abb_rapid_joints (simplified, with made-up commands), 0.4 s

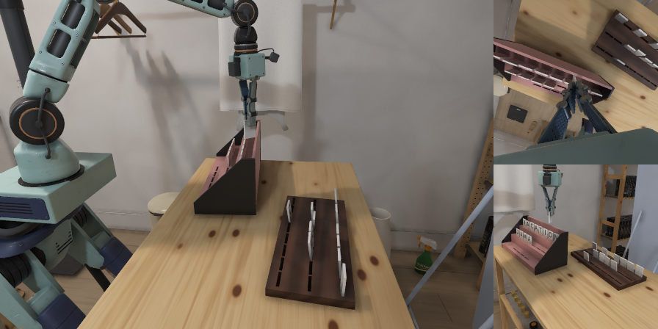R joints -44 28 -26 84 12 70 -24, 513 237 254, 3 1 -100, 66 -75 1, 4. Torso joints 334. Base. Camera 647 -647 482, -15 91 -38, 99 15 -3
MoveAbsJ [-44.4,27.6,-25.8,83.7,12.4,69.6,-24.2], v10, fine, tool0;
g_MoveTo 3.7;
Set_torso [333.6];
Set_base [0.0,0.0,0.0];

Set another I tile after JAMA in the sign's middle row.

MoveAbsJ [-45.2,22.7,-19.1,95.2,9.8,63.0,-57.8], v200, fine, tool0;
g_MoveTo 0.0;
